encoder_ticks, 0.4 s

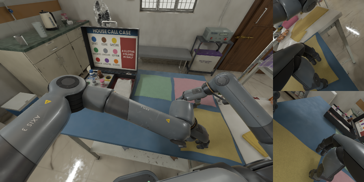R joints -13 57 20 122 93 -88 -51, 409 -369 35, -1 -2 -100, 36 93 -2, 53, tips 17 12 124, 27 82 125, 6 82 125, -13 41 66. L joints 89 6 -88 108 74 -42 13, 228 -285 30, 0 3 -100, 35 93 3, 53, tips 17 -12 123, 27 -81 124, 6 -81 124, -13 -41 66. Torso joints 563. Base. Head -11 46. Camera 129 -16 519, 68 -14 -72, -20 -98 0
1900,2694,2271,3434,3101,1049,1472,53,17,12,124,27,82,125,6,82,125,-13,41,66,3065,2114,1047,3274,2894,1568,2199,53,17,-12,123,27,-81,124,6,-81,124,-13,-41,66,563,0,0,2048,1918,2569

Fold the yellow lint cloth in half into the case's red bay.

1891,2683,2251,3430,3081,1066,1458,53,17,13,124,26,82,125,6,82,125,-13,41,67,3051,2101,1027,3259,2873,1580,2200,52,17,-12,123,27,-81,124,6,-81,124,-13,-41,66,563,0,0,2048,1918,2569
